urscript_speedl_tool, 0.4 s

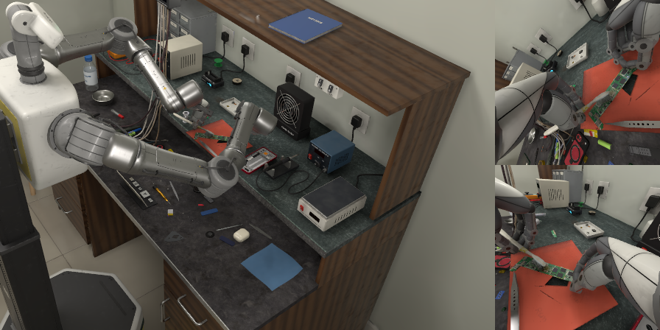R 40 1170 1575, -49 87 6, 11 0 99, 0, tips 19 46 122, 21 57 124, 7 48 68, -11 46 61. L -99 1134 1601, -19 98 7, -38 -1 -93, 6, tips 17 -38 134, 25 -61 135, 6 -60 135, -12 -60 131. Base. Camera 1341, 5 63 77, 100 -9 0

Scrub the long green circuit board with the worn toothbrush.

speedl(in_tool([-0.001, -0.001, 0.000, 0.00, 0.00, 0.00]), a=5) # right
rq_move(255) # right
set_thumb([0.000, 0.000, 0.000]) # right
set_index([0.000, 0.000, 0.000]) # right
set_middle([0.000, 0.000, 0.000]) # right
set_ring([0.000, 0.000, 0.000]) # right
speedl(in_tool([-0.009, 0.001, 0.026, 0.00, 0.00, 0.00]), a=5) # left
rq_move(255) # left
set_thumb([0.000, 0.000, 0.000]) # left
set_index([0.000, 0.000, 0.000]) # left
set_middle([0.000, 0.000, 0.000]) # left
set_ring([0.000, 0.000, 0.000]) # left
set_base([0.000, 0.000, 0.000])
